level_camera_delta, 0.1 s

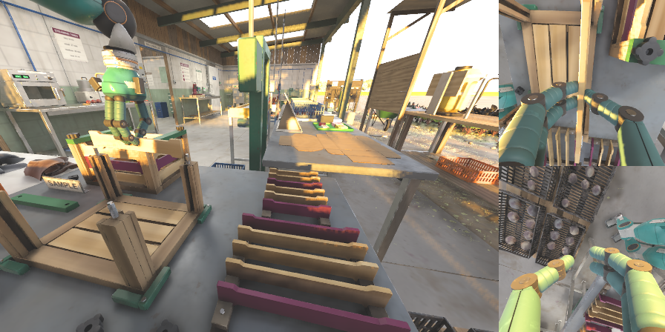R 362 66 -189, -1 100 1, -96 0 -29, 20, tips 0 -19 145, 12 18 146, -12 18 147. L -278 105 394, -6 99 -9, 20 10 97, 1, tips 0 9 145, 12 -9 146, -12 -10 146. Base. Head 46 24. Camera 316, 0 41 91, 100 0 0

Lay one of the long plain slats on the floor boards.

R500500500500500500501t500500500i500500500m500500500 L501511500500500502499t500472483i500524487m500523488
